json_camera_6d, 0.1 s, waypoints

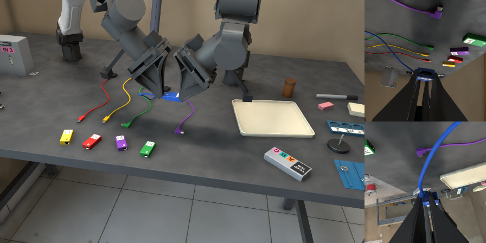R -56 -68 702, 66 70 28, 26 -55 79, 10. L 7 -62 692, -73 44 52, -26 53 -81, 21. Camera 445, 4 -83 -56
{"right": {"position": [-0.056, -0.068, 0.702], "rotation": [-0.707, 0.451, 0.545, 0.257, -0.554, 0.792], "gripper": 0.010}, "left": {"position": [0.007, -0.062, 0.692], "rotation": [0.629, 0.725, 0.280, -0.256, 0.534, -0.806], "gripper": 0.021}}

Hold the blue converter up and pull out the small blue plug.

{"right": {"position": [-0.089, -0.059, 0.721], "rotation": [-0.773, 0.304, 0.558, 0.321, -0.572, 0.755], "gripper": 0.000}, "left": {"position": [0.031, -0.047, 0.692], "rotation": [0.722, 0.657, 0.218, -0.241, 0.534, -0.810], "gripper": 0.011}}
